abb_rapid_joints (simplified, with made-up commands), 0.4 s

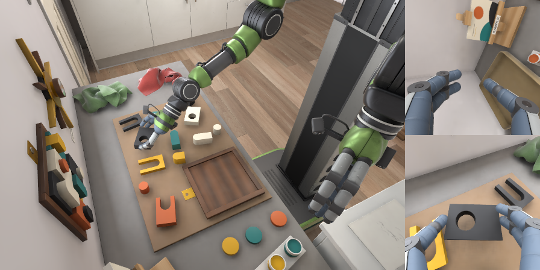R joints -11 8 64 25 -22 88, 649 -156 853, 62 -36 -70, -42 -90 9, 80, tips 0 -49 146, 12 46 147, -12 50 147. L joints 25 -10 140 0 -111 0, 460 397 1163, 78 36 -51, -46 -21 -86, 36, tips 0 27 145, 12 -26 147, -12 -26 147. Torso joints 778. Base. Camera 700 478 1542, -27 -60 -76, -91 42 -1
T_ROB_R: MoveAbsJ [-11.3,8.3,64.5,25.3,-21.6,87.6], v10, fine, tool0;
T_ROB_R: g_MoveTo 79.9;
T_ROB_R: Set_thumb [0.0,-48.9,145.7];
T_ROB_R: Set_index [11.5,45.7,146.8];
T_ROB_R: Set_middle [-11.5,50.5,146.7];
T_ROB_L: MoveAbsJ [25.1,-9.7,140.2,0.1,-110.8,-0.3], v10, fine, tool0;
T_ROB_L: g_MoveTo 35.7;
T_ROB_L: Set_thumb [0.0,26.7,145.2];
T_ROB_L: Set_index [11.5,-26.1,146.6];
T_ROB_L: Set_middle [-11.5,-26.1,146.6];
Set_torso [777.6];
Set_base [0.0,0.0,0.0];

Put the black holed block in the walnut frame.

T_ROB_R: MoveAbsJ [-8.8,4.9,80.5,34.1,-59.7,72.5], v200, fine, tool0;
T_ROB_R: g_MoveTo 60.8;
T_ROB_R: Set_thumb [0.0,-40.4,145.8];
T_ROB_R: Set_index [11.5,40.7,146.8];
T_ROB_R: Set_middle [-11.5,40.2,146.5];
T_ROB_L: MoveAbsJ [25.1,-9.6,140.1,0.1,-110.8,-0.2], v10, fine, tool0;
T_ROB_L: g_MoveTo 36.0;
T_ROB_L: Set_thumb [0.0,27.0,145.2];
T_ROB_L: Set_index [11.5,-26.2,146.2];
T_ROB_L: Set_middle [-11.5,-26.2,146.2];
Set_base [0.1,0.2,0.0];
